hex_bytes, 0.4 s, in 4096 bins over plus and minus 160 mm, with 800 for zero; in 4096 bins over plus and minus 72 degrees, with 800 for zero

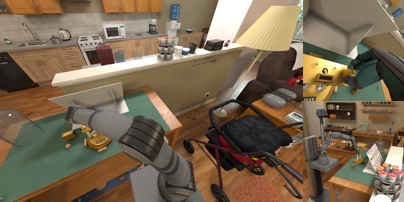R -292 494 358, -1 100 -1, 10 1 99, 15, tips 14 25 104, 20 54 105, 6 52 105. Base. Camera 659, 0 68 73, 100 0 0

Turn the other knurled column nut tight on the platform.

8048048117F77FDAA2D457F978882580A84881280585481E800800800
